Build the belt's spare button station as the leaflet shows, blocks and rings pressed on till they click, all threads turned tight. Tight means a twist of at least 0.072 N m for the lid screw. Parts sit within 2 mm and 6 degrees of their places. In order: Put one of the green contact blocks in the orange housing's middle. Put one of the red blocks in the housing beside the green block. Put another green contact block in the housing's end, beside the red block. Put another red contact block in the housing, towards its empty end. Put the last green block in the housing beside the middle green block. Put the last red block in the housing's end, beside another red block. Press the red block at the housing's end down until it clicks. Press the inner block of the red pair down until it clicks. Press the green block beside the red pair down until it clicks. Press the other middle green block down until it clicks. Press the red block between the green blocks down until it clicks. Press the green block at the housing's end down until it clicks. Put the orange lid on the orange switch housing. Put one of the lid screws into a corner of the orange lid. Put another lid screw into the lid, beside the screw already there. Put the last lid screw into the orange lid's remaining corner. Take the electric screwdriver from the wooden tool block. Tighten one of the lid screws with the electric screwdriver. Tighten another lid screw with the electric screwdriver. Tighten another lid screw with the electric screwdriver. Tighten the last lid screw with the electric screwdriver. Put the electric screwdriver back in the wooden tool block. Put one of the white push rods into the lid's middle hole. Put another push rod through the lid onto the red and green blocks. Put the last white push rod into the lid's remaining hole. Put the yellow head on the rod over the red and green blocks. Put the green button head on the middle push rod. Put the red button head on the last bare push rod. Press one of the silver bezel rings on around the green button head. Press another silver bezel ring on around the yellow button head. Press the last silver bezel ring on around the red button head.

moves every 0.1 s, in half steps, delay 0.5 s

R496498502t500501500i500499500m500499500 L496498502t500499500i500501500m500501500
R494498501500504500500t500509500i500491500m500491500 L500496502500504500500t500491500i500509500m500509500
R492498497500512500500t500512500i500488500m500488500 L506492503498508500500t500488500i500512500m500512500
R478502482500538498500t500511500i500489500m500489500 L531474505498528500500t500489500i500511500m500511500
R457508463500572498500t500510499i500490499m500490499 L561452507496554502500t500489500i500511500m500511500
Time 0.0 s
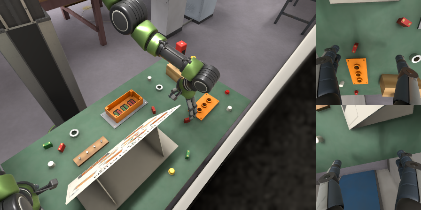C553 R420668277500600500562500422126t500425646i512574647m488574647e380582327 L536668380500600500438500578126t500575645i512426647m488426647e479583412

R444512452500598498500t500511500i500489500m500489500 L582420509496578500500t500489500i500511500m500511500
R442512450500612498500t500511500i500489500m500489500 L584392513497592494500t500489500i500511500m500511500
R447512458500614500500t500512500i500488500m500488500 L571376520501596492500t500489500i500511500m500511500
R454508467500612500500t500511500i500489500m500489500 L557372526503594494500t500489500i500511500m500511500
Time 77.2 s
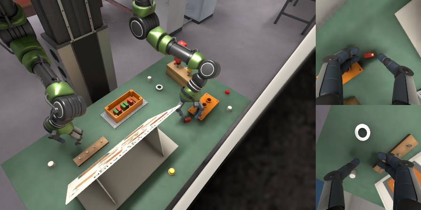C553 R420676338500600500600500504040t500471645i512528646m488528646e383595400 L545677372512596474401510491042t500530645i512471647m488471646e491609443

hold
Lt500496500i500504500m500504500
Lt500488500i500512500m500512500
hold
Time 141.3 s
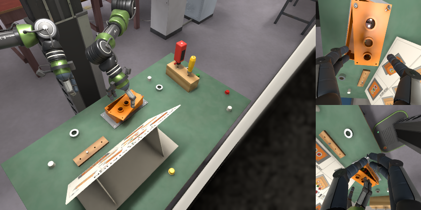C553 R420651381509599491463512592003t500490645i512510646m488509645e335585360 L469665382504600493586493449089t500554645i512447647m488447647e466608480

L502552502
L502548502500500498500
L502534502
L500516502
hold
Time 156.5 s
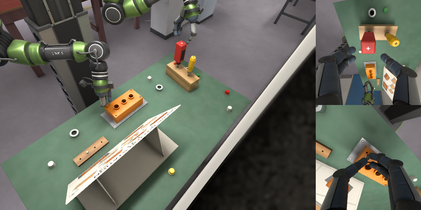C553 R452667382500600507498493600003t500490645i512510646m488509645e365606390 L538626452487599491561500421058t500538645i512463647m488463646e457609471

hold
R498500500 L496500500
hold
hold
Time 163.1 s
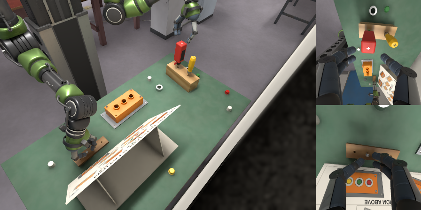C553 R438681329503600506548493587018t500482645i512517646m488517646e382608397 L538626452487599489563500422058t500538645i512463647m488463646e457609471

Rt500503500i500496500m500496500
hold
Ri500496500m500496500
Rt500503500i500496500m500496500
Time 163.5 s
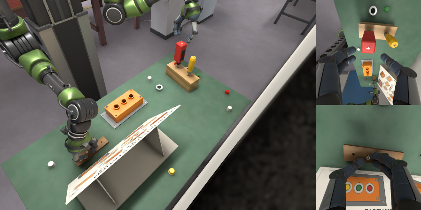C553 R438684329503600506548493587017t500482645i512517646m488517646e382608397 L538626452487599489563500422058t500538645i512463647m488463646e457609471

R498500502t500503500i500496500m500496500
Rt500503500
Rt500499500i500499500m500499500
Rt500502499i500498499m500498499
hold
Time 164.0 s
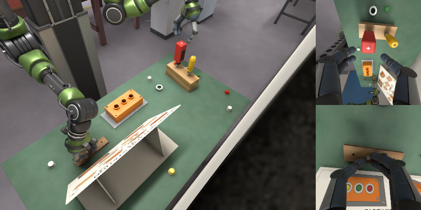C553 R438684329503600506548493587010t500485645i512512646m488512646e382608397 L538626452487599489563500422058t500538645i512463647m488463646e457609471

Rt500502500
hold
hold
R498486500
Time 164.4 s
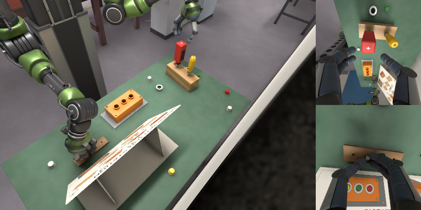C553 R438684329503600506548493587006t500487645i512510646m488510646e382608397 L538626452487599489563500422058t500538645i512463647m488463646e457609471

R498472500
R500452504500498500500
R508440515500492500500
R528448549500474500500
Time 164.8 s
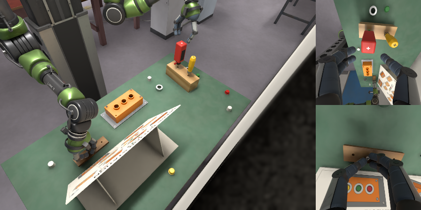C553 R438684329503600506548493587004t500488645i512509646m488509645e382608397 L538626452487599489563500422058t500538645i512463647m488463646e457609471

R548464585500456500500
R568468617500436500500
R580458636500426498500
R585452641502422498500
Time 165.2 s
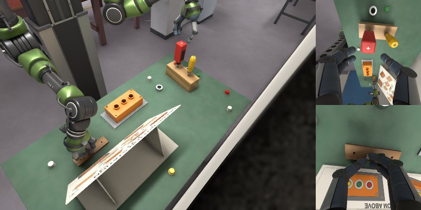C553 R439678329503600506547493588004t500488645i512509646m488508645e381608398 L538626452487599489563500422058t500538645i512463647m488463646e457609471

R582454638502426500500
R570462617502436500500
R555472592502450500500
R530496555
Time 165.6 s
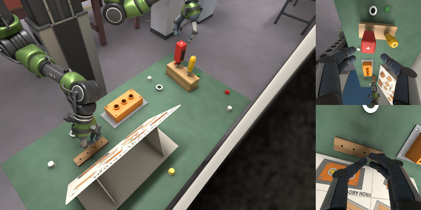C553 R449671347501600506516494598004t500488645i512509646m488508645e374608398 L538626452487599489563500422058t500538645i512463647m488463646e457609471

R511516523
R498520504
R496512498502500498500t500501499i500499500
hold
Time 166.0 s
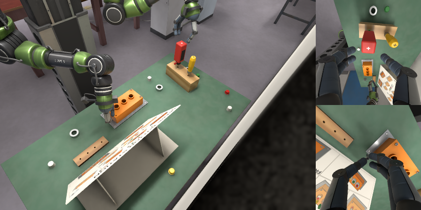C553 R461665366498600506480494598004t500488645i512509646m488508645e373608393 L538626452487599489563500422058t500538645i512463647m488463646e457609471

hold
Rt500501500
hold
hold
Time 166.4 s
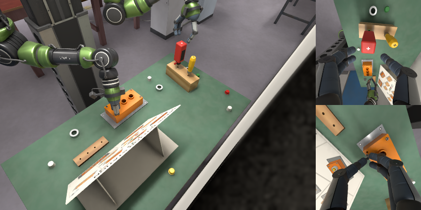C553 R463666370498600506472493596004t500488645i512509646m488508645e374608393 L538626452487599489563500422058t500538645i512463647m488463646e457609471

R500504500502500504500i500498499
R502508500503500508500
R504512502504500514500
R504514502506500515500
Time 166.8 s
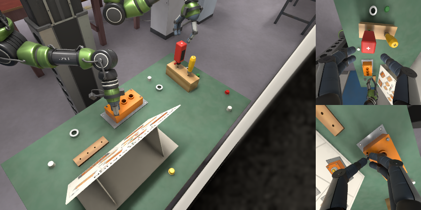C553 R463667370498600507472493596003t500489644i512510646m488508645e373608393 L538626452487599489563500422058t500538645i512463647m488463646e457609471

R504514502506500513500
R502514502
R500514500
R498512500
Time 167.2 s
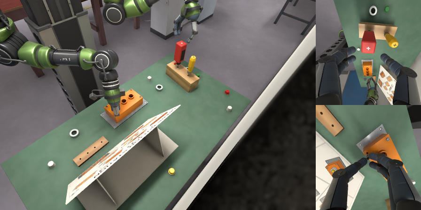C553 R464667370496600508472491596003t500489644i512509646m488508645e376608393 L537626452487599489563500422058t500538645i512463647m488463646e457609471

R496512500
R496512500
hold
hold
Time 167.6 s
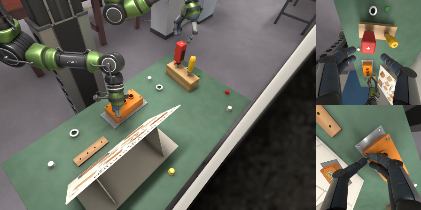C553 R464670370488599511473487595003t500489644i512509646m488508645e381609392 L538626452487599489563500422058t500538645i512463647m488463646e457609471

Ri500499500
hold
hold
hold
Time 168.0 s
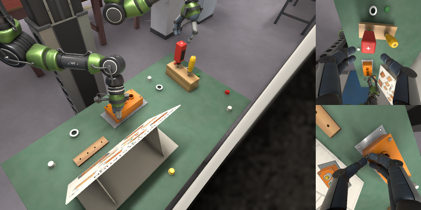C553 R464673370488599511473487595003t500489644i512509646m488508645e381609392 L538626452487599489563500422058t500538645i512463647m488463646e457609471

Rt500499500i500499500
Rt500498500i500501500m500502500
Rt500497500i500503500m500503500
Rt500496500i500504500m500505500
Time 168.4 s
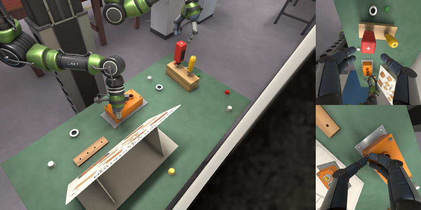C553 R464673370488599510473487595003t500489644i512510646m488508645e381609392 L538626452487599489563500422058t500538645i512463647m488463646e457609471

Ri500505499m500505500
Ri500504500m500505501
Rt500498501
R498496502i500502501
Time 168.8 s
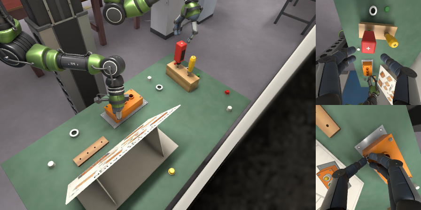C553 R464673370488599510473487595005t500487645i512510647m488509645e381609392 L538626452487599489563500422058t500538645i512463647m488463646e457609471

R498490502
R498484500m500501500
R498482500
R498484500
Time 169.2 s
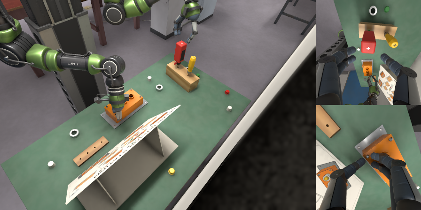C553 R464673370488599510473487595014t500484645i512515646m488514646e381609392 L538626452487599489563500422058t500538645i512463647m488463646e457609471

hold
hold
hold
hold
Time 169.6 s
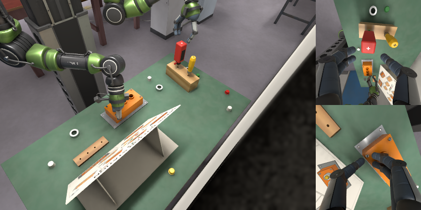C553 R464671370489599510473487595016t500483646i512516647m488516646e380609392 L538626452487599489563500422058t500538645i512463647m488463646e457609471

R498488500t500492500i500508500m500508500 L496498500
R496478500
R474468499498498498500 L496502500
R445464498496498496500 L498506500
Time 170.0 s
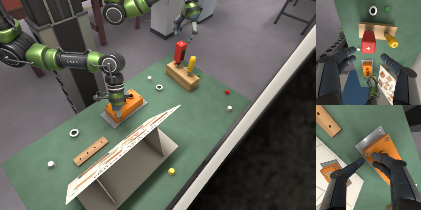C553 R464669370488599510473487595017t500483646i512516647m488516646e380609392 L538626452487599489563500422058t500538645i512463647m488463646e457609471

R405456497493494493500 L496506500
R373448496493492491500
R354442494493492489500 L496500502
R352438495491492489500
R356438494491492489500
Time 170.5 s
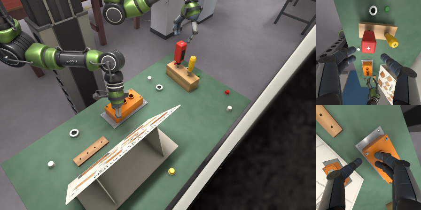C553 R462666370489599510473487595031t500475646i512523647m488523646e376608393 L538626452486599489563500422058t500538645i512463647m488463646e456609471

R369442495491492491500
R407458497493494493500 L500500500
R447476498
hold
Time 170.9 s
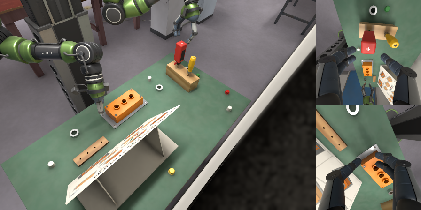C553 R438656369495600504468494594032t500475646i512524647m488524646e350601398 L537627452487599489563500422058t500538645i512463647m488463646e456608471

hold
hold
hold
hold
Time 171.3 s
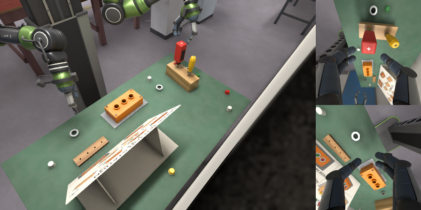C553 R421648368500600500464500593032t500475646i512524647m488524646e331588406 L537627452487599489563500422058t500538645i512463647m488463646e456608471

hold
L498508500498498500500
L498522500498498498500
L498554500500498498500
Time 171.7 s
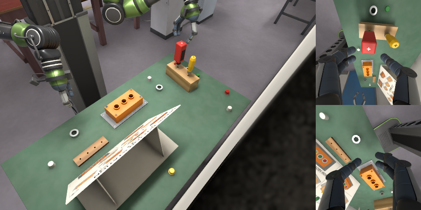C553 R420647368500600500464500593032t500475646i512524647m488524646e330587407 L537627452487599489563500422058t500538645i512463647m488463646e456608471

L500584500500498498500
L500610500
L500614500
L498588500
